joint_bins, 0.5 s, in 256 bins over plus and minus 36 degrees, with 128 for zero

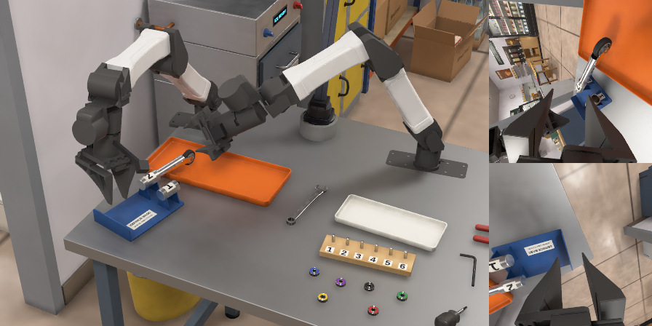R joints -4 43 47 78 94 107, 568 -304 115, 19 -7 -98, 91 -36 20, 40. L joints 53 32 84 7 69 59, 331 -220 139, 18 -84 -51, 20 54 -82, 58. Camera 1809 430 1190, -77 -27 -57, -33 94 -1

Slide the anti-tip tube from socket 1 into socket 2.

done
